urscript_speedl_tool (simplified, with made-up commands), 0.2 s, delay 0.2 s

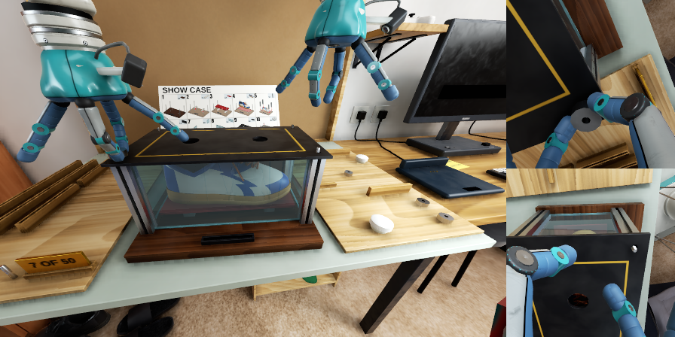R 124 34 324, 0 100 1, -67 0 -74, 34, tips 0 -24 123, 96 0 109, 0 24 123, -93 0 112. L -204 102 237, 0 100 0, 39 0 -92, 17, tips 0 6 122, 95 0 109, 0 -25 123, -95 0 110. Base. Head -32 29. Camera 297, 0 48 88, 100 0 0

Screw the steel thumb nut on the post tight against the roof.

right: speedl(in_tool([0.000, 0.000, 0.000, 0.00, 0.00, 0.00]), a=5)
right: rq_move(185)
right: set_thumb([0.000, 0.000, 0.000])
right: set_index([0.000, 0.000, 0.000])
right: set_middle([0.000, 0.000, 0.000])
right: set_ring([0.000, 0.000, 0.000])
left: speedl(in_tool([0.000, 0.000, 0.000, -0.01, 0.01, 0.04]), a=5)
left: rq_move(255)
left: set_thumb([0.000, 0.000, 0.005])
left: set_index([-0.019, 0.000, 0.016])
left: set_middle([0.000, 0.000, 0.006])
left: set_ring([0.012, 0.000, 0.009])
set_base([0.000, 0.000, 0.00])
set_head([0.00, 0.00])
